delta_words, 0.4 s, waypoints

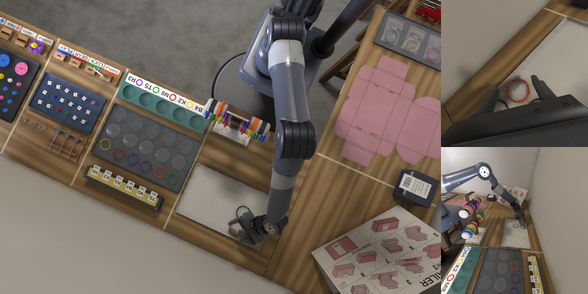R 59 1057 -266, -54 77 -34, -54 -1 84, 72. Base. Camera 1108, -1 100 7, 100 1 0

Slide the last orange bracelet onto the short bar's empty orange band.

R right 1 down 34
